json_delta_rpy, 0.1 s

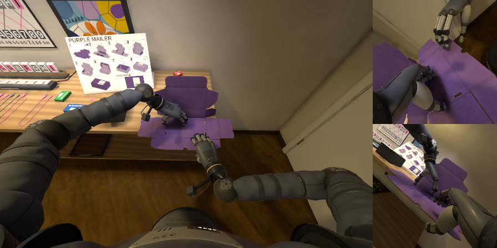R 418 -40 818, 60 20 -77, 73 25 64, 60, tips 15 9 124, 21 84 125, 4 84 125, -12 85 122, -27 87 109. L 548 60 817, 6 -1 -100, 2 100 -1, 76, tips 15 -1 124, 22 -92 125, 4 -92 125, -12 -93 122, -28 -94 107. Base. Head 0 52. Camera 123 0 1364, 62 0 -79, 0 -100 0

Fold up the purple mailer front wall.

{"right": {"position": {"x": 7.1, "y": 1.0, "z": -1.9}, "grip": 0.63}, "left": {"position": {"x": -0.1, "y": -0.5, "z": -2.1}, "rotation": {"roll": -0.1, "pitch": 0.3, "yaw": -1.0}}}
